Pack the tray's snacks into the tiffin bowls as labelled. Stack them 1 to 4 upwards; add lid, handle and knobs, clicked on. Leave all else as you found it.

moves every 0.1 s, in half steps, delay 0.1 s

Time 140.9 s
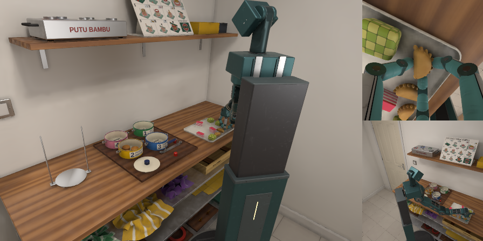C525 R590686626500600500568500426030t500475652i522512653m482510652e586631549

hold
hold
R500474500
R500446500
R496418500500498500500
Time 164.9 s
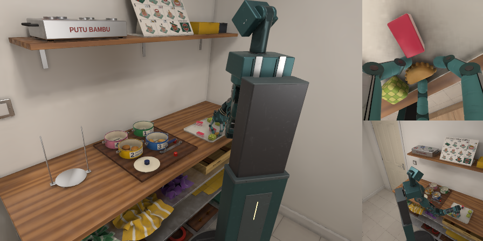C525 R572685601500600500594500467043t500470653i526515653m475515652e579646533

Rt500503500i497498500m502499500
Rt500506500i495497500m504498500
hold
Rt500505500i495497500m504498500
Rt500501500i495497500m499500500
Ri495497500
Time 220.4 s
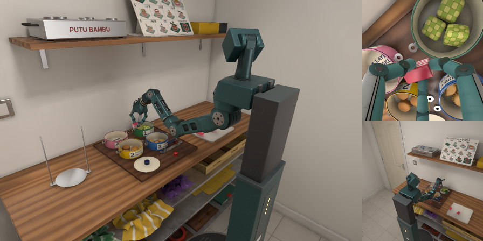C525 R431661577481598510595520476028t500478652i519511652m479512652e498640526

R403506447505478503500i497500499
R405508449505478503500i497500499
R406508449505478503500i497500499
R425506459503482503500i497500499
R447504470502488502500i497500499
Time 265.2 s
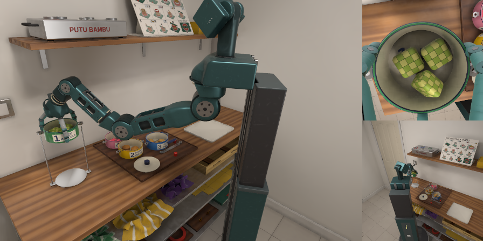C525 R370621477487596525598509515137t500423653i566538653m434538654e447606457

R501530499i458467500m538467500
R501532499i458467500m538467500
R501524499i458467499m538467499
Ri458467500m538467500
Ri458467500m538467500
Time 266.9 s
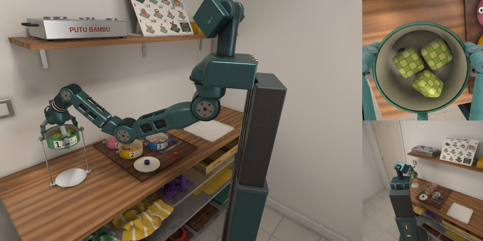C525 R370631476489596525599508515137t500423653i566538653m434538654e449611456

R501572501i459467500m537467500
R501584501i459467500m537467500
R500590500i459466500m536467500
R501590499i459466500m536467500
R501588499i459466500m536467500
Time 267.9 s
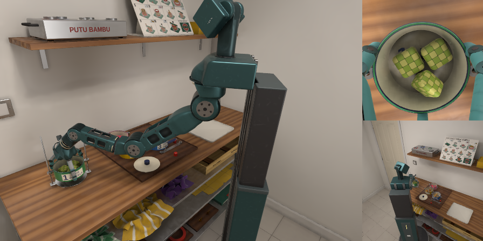C525 R370676476490596524599507515137t500423653i566538653m434538654e458626455

R501522501t500508502i492493503m507493502
Rt500499500i500500501m499500500
Rt500499500i501500500m499501500
Rt500499501i501500501m499501501
Rt500499501i501500501m499501501
Rt500498501i501501501
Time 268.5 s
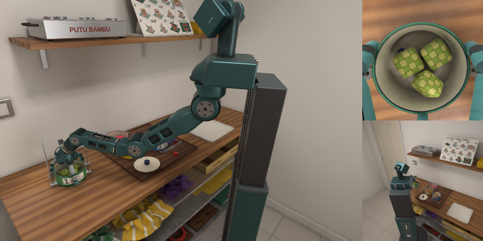C525 R370679477489596524599507515145t500418653i570540654m431540654e459627455

R501500499500500500500
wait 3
Ri499499500
hold
R497502500t500501500
Ri499499501
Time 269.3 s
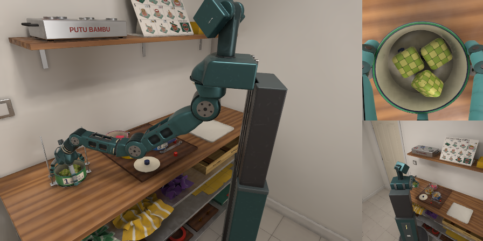C525 R370679476489596524599507515147t500417653i571541654m430540654e459627455

Rt500501500
R500500500t500501500i498499501
hold
R500494500
R500470500i498499501
R500442500
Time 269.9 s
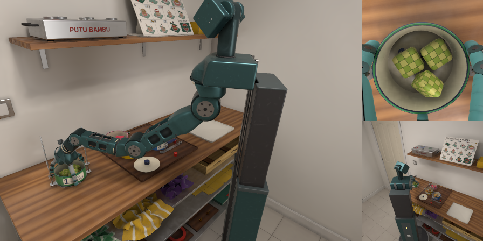C525 R370678476489596524599507515146t500418653i570540654m430540654e459627455

R500414500t500498500i500500499
R500396500i501501499
R500388500m499500500
R500388500i503502499m498501499
R500388500m498501499
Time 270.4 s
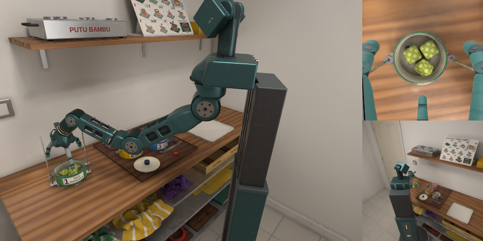C525 R370650476489596524599508515148t500416653i570541654m430541654e454620456

R500386500m498501499
R500386500i502501499m498501499
R500388500
R500388500
R506400506
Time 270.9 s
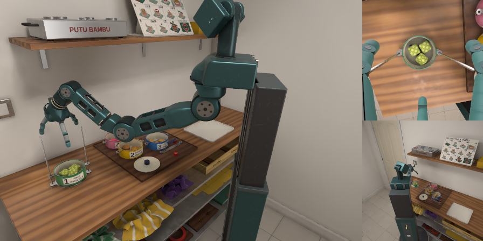C525 R370620476489596524599508515148t500416653i573542653m427542653e446604457

R525446526499498499500
R547498547494498497500
R561538561494496497500
R566554567494496497500
R569560567494496497500
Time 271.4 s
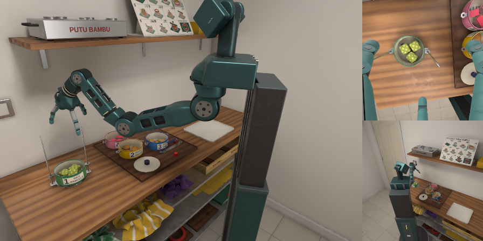C525 R382619488490597521598507517148t500416653i573542652m427542653e451610466

R569558564494496497500
R571558565497494497500
R571556568497494497500
R572556567496496496500
R572558567494496497500
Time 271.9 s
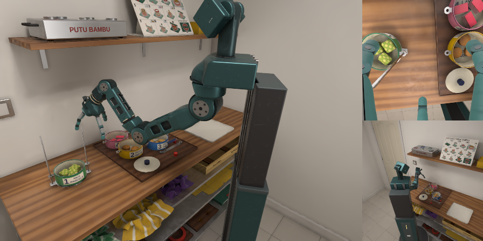C525 R399633504490598517598506521148t500416653i573542652m427542653e462623476

R571558565494494497500
R571558565497494497500
R569558564497494497500
R569560564496494499500
R569558564496494499500
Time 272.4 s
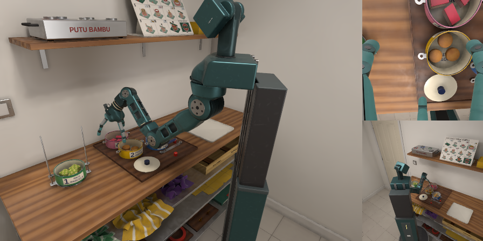C525 R420650523491599512596505527148t500416653i573542652m427542653e481634486

R566556561497494497500
R552544547497494497500
R537532534
R518514518
R504504504500500500500
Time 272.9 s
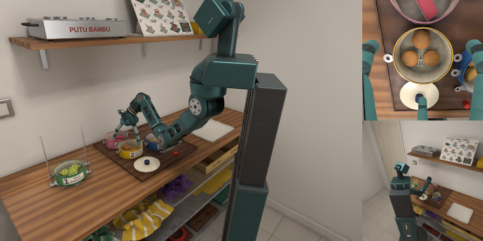C525 R433661535492599510595504531148t500416653i573542652m427542653e489637490

hold
hold
R499522499
R497544497
R497556497
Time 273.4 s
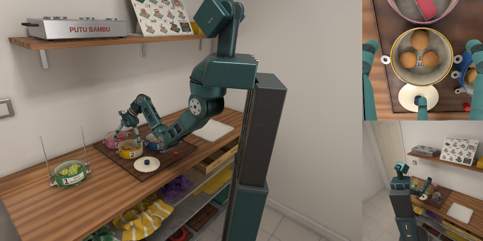C525 R432665534492599509595504531148t500416653i573542652m427542653e490639488

R499554499
R500550500
R501542501
R501524501
hold
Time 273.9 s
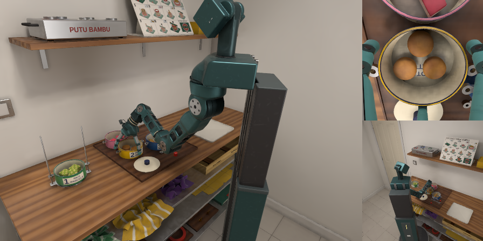C525 R432677534492599509595504531148t500416653i573542652m427542653e493642486

hold
Rt500503500i498499500m502499500
Rt500505500i496497500m504498500
hold
Rt500503500i496498500m503498500
Rt500503500i496498500m503498500
Ri496498500m503498500
Rt500502500i501500500m499501500
Rt500499500i499499501m501499501
Rt500512503i481489504m519489504
Rt500527503i462478501m538478502
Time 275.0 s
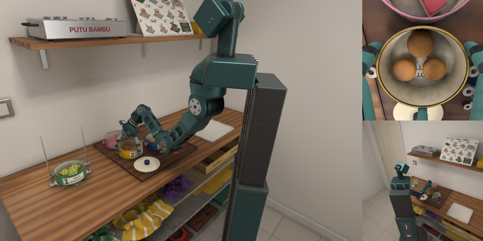C525 R432677534492599510595505531140t500423653i567539653m432540653e493642486

Rt500538501i450471496m551471497
hold
hold
R500476497
R500448497
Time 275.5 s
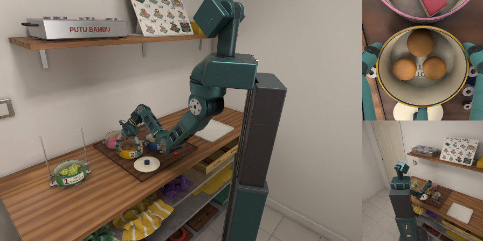C525 R432676534493599509595504531134t500425654i565537653m434538653e492641486

R497416500
R496398499
R477394491500504500500
R456402484500510500500
R441410486500512500500
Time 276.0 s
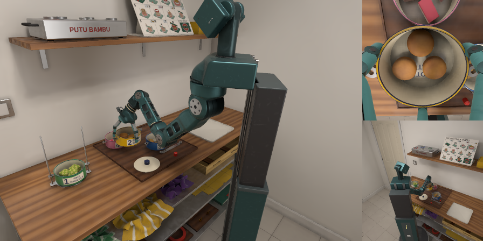C525 R427651533493599510596504527134t500425654i565537653m434538653e484633491

R432416494500514500500
R426420500500514500500
R421426500500512500500
R417434496501510501500
R412438488501510501500
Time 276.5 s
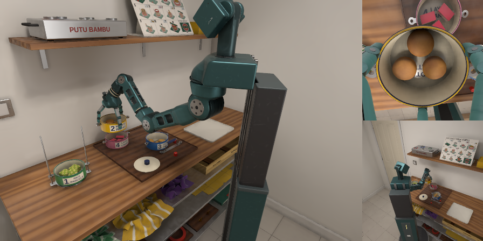C525 R409633532494599510599504517134t500425654i565537653m434538653e471618494

R411446479501508501500
R408450470501506501500
R410458457501504501500
R414464447
R418472435501502501500
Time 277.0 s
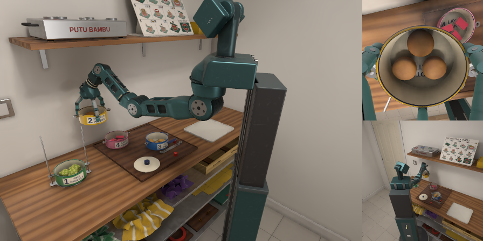C525 R383619523495599511599504511134t500425654i565537653m434538653e454592488

R424476426
R434482416
R445488411500498503500
R459496402
R475500398501496501500
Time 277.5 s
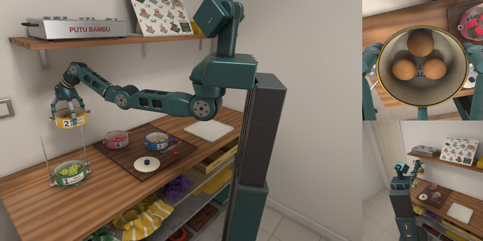C525 R367616503495599511599504511134t500425654i565537653m434538653e446581477

R496508397500496500500
R513512402
R524514425500498500500
R526510449
R516504476500498500500
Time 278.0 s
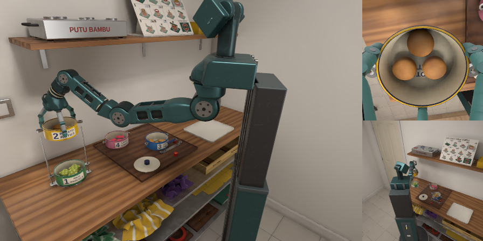C525 R369619477494599511599504513134t500425654i565537653m434538653e445597462

R506500494
hold
hold
R500512500499500499500
R501526501
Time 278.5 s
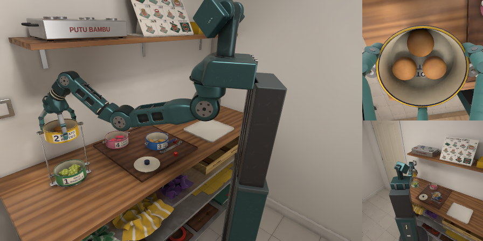C525 R369620477494599511599504514134t500425654i565537653m434538653e445598461

R503532500499500499500
R500528500
R500516500
hold
hold
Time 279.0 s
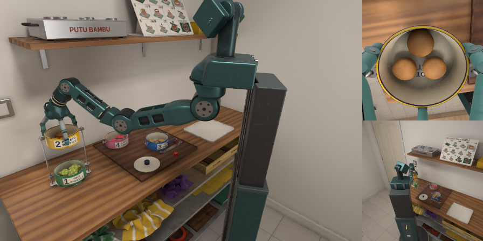C525 R369627477495599510599503514134t500425654i565537653m434538653e446602461

hold
hold
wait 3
R504520499
R503546497
R501570499
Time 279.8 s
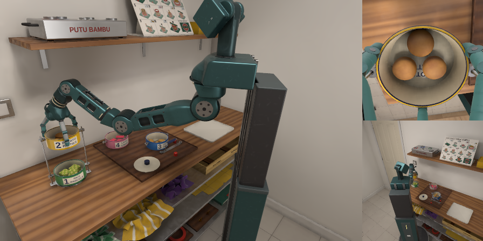C525 R370630477495599510599504514134t500425654i565537653m434538653e447603461

R500578500
R500584500
R500582500
R503582500
R503578500
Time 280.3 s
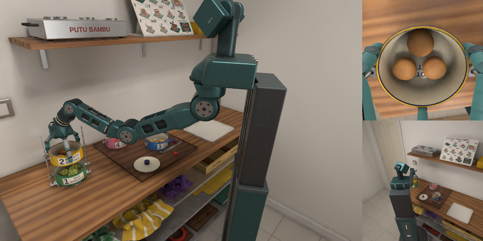C525 R369652477495599510599503514134t500425654i565537653m434538653e451613460

R501562499
R500542500t500527502i462479500m538478501
R500522500t500509502i487493503m513492503
Rt500499500i501500500m499500500
Rt500499500i501501500m499501500
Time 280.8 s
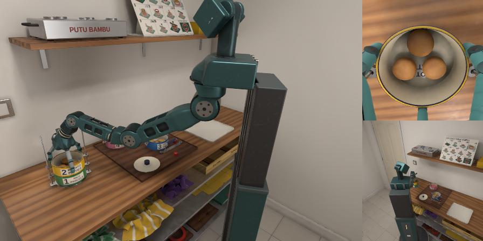C525 R369664477495599510599504514137t500424653i566538653m433539653e454618460

Rt500499500i501501500m499501500
Rt500499501i501501501m499501501
Rt500494500i504502500m497502500
Rt500493500i505503500m497502500
Rt500495499
hold
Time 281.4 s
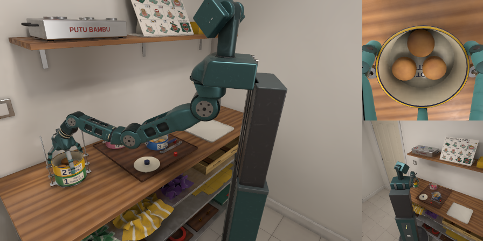C525 R369664477495599510599504514148t500416653i573542653m428542653e454618460

Rm499501500
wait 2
R501474499
R501446499
R500418500
R500402500
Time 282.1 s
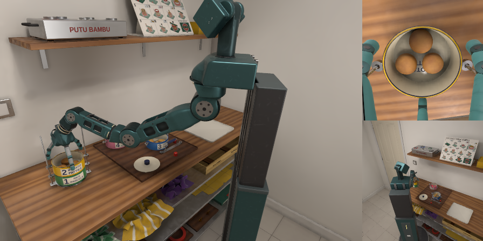C525 R369654477495599510599504514148t500416653i573542653m427542653e452616460

R500390500
R500392500
R500392500
R501392501
R503394503500498500500
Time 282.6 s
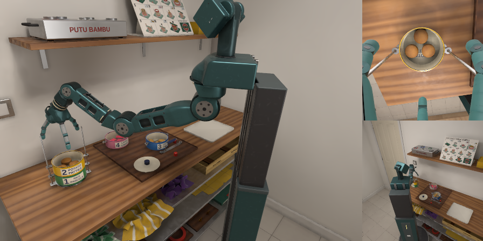C525 R369625477495599510599504514148t500415653i573542653m427542653e446601461

R510410510500496500500
R528470534500492500500
R547530558499486499500
R555564569499484499500
R556568571500484500500
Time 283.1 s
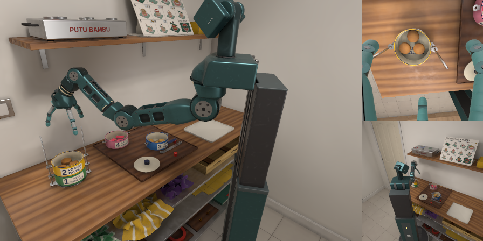C525 R377619485494599510598504522148t500415653i573542653m427542653e447600467

R558566567500484500500
R561564564501484499500
R562562560503484500500
R565564560503482500500
R566566558503480500500
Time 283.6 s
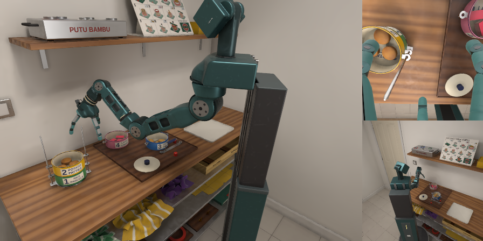C525 R393636502492599510593504536148t500415653i573542653m427542653e460617478

R566566555504482499500
R569564553504482499500
R569564550507482499500
R571566548507482499500
R568562545506482497500
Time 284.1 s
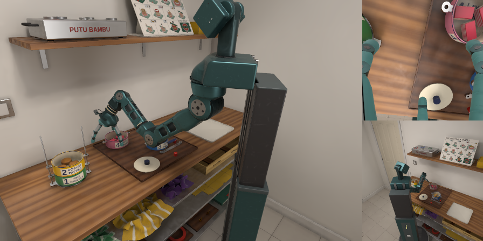C525 R411654517490599513585502552148t500415653i573542653m427542653e475631484

R555548538504486499500
R538534527504490499500
R520518514
hold
hold
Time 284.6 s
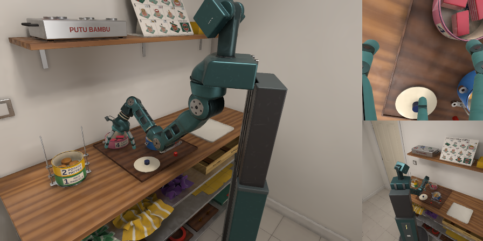C525 R422664525489598516580499560148t500415653i573542653m427542653e484637485

hold
hold
R500498500
R500492500e500492500
R500478500e500478500
R500464500e500464500
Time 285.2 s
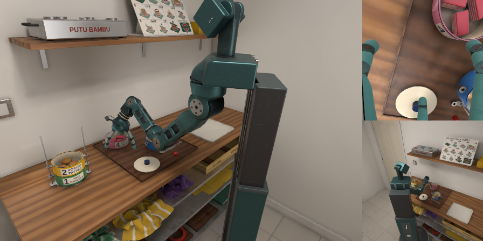C525 R422662525490598516580499560148t500415653i573542653m427542653e484635485

R501452499e499456501
R501446499e497454503
R500450500e497456503
R499460501e500460500
R500464500e500460500
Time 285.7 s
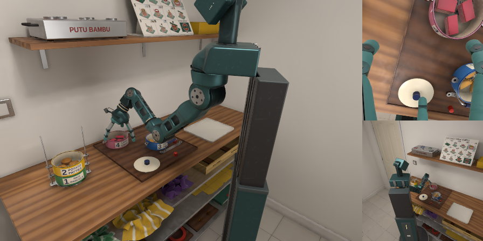C525 R422649525490598516580499560148t500415653i573542653m427542653e483623486

R500460500e500460500
R500460500e500460500
R500460500e500460500
R500462500e501460499
R499462499e501460499
